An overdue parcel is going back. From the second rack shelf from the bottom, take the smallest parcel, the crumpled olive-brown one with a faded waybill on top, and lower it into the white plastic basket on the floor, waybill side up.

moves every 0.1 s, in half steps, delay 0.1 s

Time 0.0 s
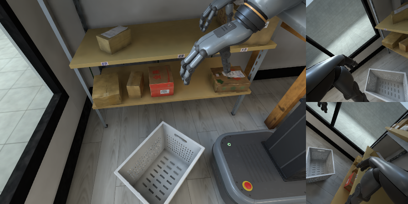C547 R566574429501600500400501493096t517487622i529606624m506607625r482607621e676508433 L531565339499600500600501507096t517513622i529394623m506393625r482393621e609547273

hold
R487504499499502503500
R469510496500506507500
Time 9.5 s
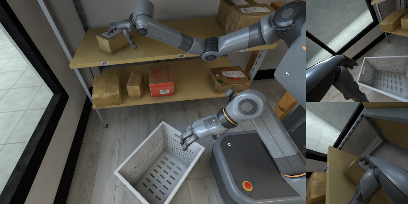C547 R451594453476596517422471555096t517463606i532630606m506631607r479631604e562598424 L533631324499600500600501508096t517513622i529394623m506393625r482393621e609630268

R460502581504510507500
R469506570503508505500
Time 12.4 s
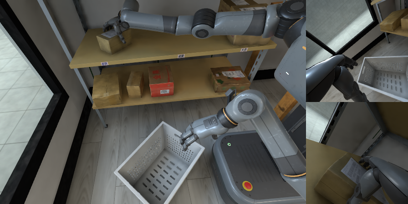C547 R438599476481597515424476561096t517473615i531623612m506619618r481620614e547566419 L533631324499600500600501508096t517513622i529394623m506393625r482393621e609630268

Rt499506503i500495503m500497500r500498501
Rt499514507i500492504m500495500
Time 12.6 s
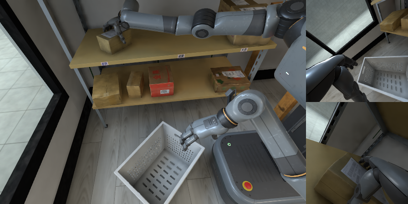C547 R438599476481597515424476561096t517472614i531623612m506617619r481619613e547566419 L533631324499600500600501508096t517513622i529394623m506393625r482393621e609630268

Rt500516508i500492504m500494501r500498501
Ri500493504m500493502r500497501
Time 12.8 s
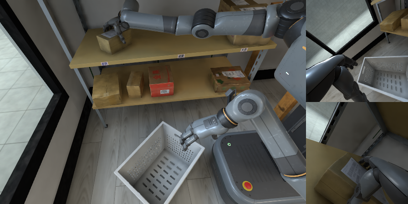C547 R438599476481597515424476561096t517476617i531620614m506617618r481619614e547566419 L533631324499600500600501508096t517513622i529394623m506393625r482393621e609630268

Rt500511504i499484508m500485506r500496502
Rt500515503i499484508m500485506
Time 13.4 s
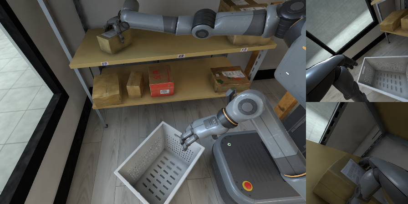C547 R437598477480597516425475560096t517487620i530616617m506612623r481615615e547567419 L533631324499600500600501508096t517513622i529394623m506393625r482393621e609630268

Rt500497500i500502499m500502499r500502499
Rt500497499i500502498m500502498r500503498
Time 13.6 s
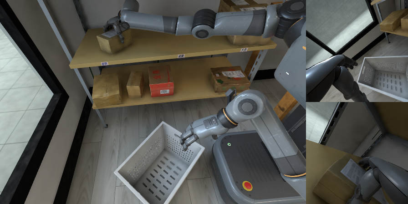C547 R437599477480597516425475561096t517485620i530616617m506612622r481615615e547567419 L533631324499600500600501508096t517513622i529394623m506393625r482393621e609630268

Rt500498499i500502499m500502499r500503498
Rt500498498i500502498m500502498r500504497
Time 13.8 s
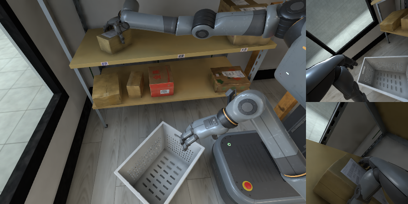C547 R438599476481597516424475561096t517481619i530619615m506615621r481617614e547567419 L533631324499600500600501508096t517513622i529394623m506393625r482393621e609630268

Rt500489495i501509493m500509494r499509493
Rt500484487i501512490m500511491r499511491
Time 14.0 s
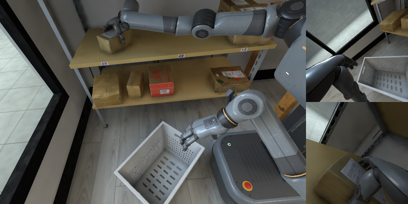C547 R438599476481597515424476561096t517480618i531620614m506616620r481619613e547567419 L533631324499600500600501508096t517513622i529394623m506393625r482393621e609630268

Rt500484487i501509493m500511491r499509493
Rt500493492i500503497m500509492
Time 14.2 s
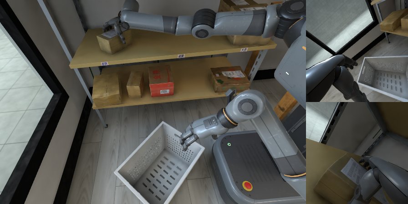C547 R438599476481597515424476561096t517470614i531627609m506622615r480626608e547567419 L533631324499600500600501508096t517513622i529394623m506393625r482393621e609630268

Rt500496495
Rt500497498
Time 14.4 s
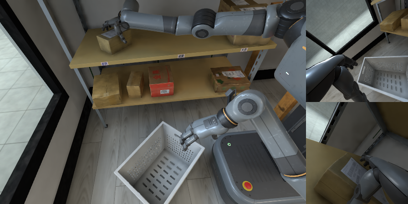C547 R438599476481597515424476561096t517465607i532630606m506628610r480630604e547566419 L533631324499600500600501508096t517513622i529394623m506393625r482393621e609630268

R502500499t500498498
R507500496t500499499
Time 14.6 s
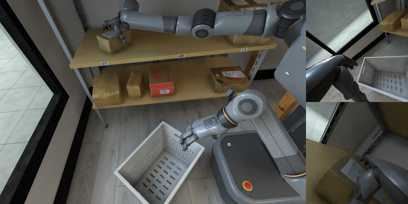C547 R438599476481597515424476561096t517464607i532630606m506631607r480630604e547566419 L533631324499600500600501508096t517513622i529394623m506393625r482393621e609630268

R507500496
hold
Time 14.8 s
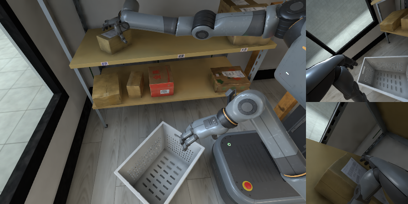C547 R438599476481597515424476561096t517463606i532630606m506631607r480630604e548569420 L533631324499600500600501508096t517513622i529394623m506393625r482393621e609630268

hold
hold
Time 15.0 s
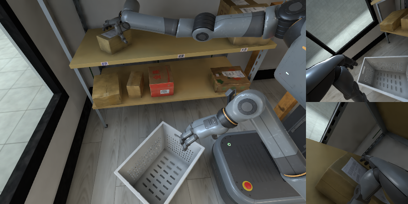C547 R439599476481597515424476561096t517464606i532630606m506631607r480630604e548571421 L533631324499600500600501508096t517513622i529394623m506393625r482393621e609630268

Rt500505504i499495505m500495505r501495504
hold
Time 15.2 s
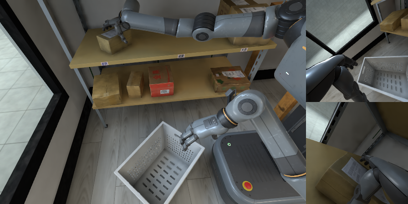C547 R439599476481597515424476561096t517464607i532630606m506631607r480630604e548571421 L533631324499600500600501508096t517513622i529394623m506393625r482393621e609630268

Rm500495505r501495504
Rt500503504i499495504m500494504r500496504
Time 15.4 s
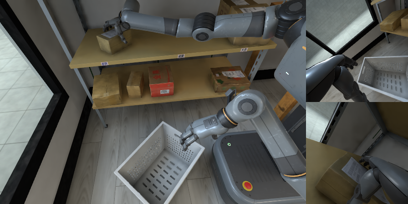C547 R439599476481597515424476561096t517467610i531626610m506627612r480626608e548571421 L533631324499600500600501508096t517513622i529394623m506393625r482393621e609630268

Rt500504504i499494504m500494504r500496504
Rt500505504i500499500m500494504r500496504
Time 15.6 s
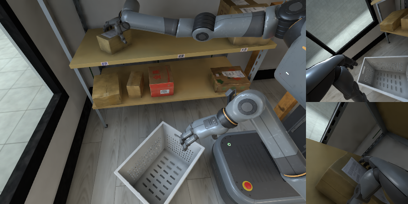C547 R438599476481597515424476561096t517469612i531624612m506624614r480624610e548571421 L533631324499600500600501508096t517513622i529394623m506393625r482393621e609630268

Rt500505503m500495504r501495504
Rm500495503r501494504
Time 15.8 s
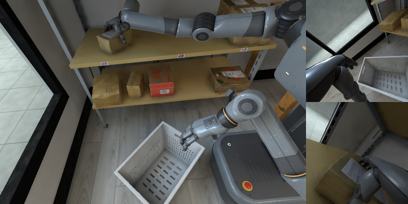C547 R438599476481597515424476561096t517472614i531623612m506620616r481621612e548570421 L533631324499600500600501508096t517513622i529394623m506393625r482393621e609630268

Ri500501499m500499500r500499500
Ri500500501m500499500r500498501
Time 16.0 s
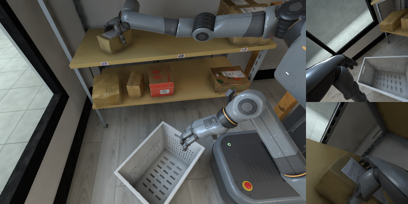C547 R438599476481597515424476561096t517474615i531624611m506618618r481619614e548571421 L533631324499600500600501508096t517513622i529394623m506393625r482393621e609630268

Rt499506503i500496502m500497500r500498501
Rt499512505i500492504m500494502r500497501
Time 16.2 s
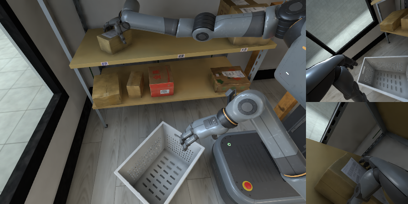C547 R439599476481597515424476561096t517475617i531624612m506619617r481620613e548571421 L533631324499600500600501508096t517513622i529394623m506393625r482393621e609630268

Rt499515506i500490505m500493503r500496502
Rt500513505i500492504m500493503
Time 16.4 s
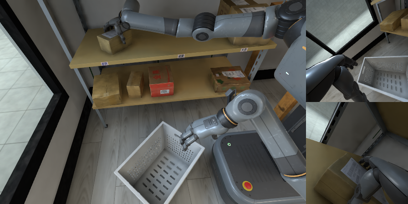C547 R438599476481597515424476561096t517480619i531620613m506616618r481618614e548571421 L533631324499600500600501508096t517513622i529394623m506393625r482393621e609630268

Ri500493504m500493503
Ri500493504r500496502
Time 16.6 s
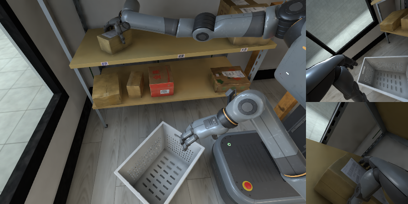C547 R439599476481597515424476561096t517484620i531619614m506615619r481617615e549571421 L533631324499600500600501508096t517513622i529394623m506393625r482393621e609630268

hold
Rt500504501i500497501m500497500r500498501
Rt500499500i500500499m500500499r500501500
